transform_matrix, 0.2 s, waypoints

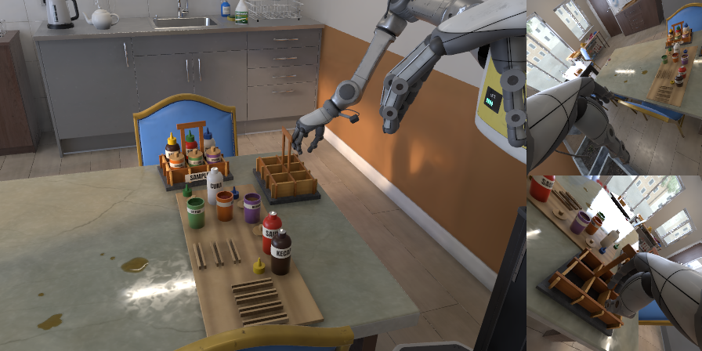R 432 -538 130, 14 -17 -98, 97 20 10, 21, tips 16 32 134, 25 69 135, 7 70 135, -11 43 71. L 454 398 589, 0 0 -100, -91 42 0, 104, tips 9 10 133, 25 -112 135, 7 -113 135, -11 -113 131. Base. Camera 694 829 763, -8 -88 -47, -100 8 1
right matrix: -0.182 0.973 0.139 0.432 0.964 0.205 -0.172 -0.538 -0.196 0.103 -0.975 0.130; gripper: 0.021; thumb: 0.016 0.032 0.134; index: 0.025 0.069 0.135; middle: 0.007 0.070 0.135; ring: -0.011 0.043 0.071
left matrix: -0.419 -0.908 -0.001 0.454 -0.908 0.419 -0.001 0.398 0.002 0.000 -1.000 0.589; gripper: 0.104; thumb: 0.009 0.010 0.133; index: 0.025 -0.112 0.135; middle: 0.007 -0.113 0.135; ring: -0.011 -0.113 0.131
base: 0.000 0.000 0.000

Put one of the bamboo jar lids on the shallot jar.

right matrix: -0.183 0.973 0.139 0.432 0.964 0.206 -0.170 -0.537 -0.194 0.103 -0.976 0.187; thumb: 0.015 0.032 0.134
left matrix: -0.420 -0.908 -0.001 0.453 -0.908 0.420 -0.002 0.399 0.002 0.000 -1.000 0.590
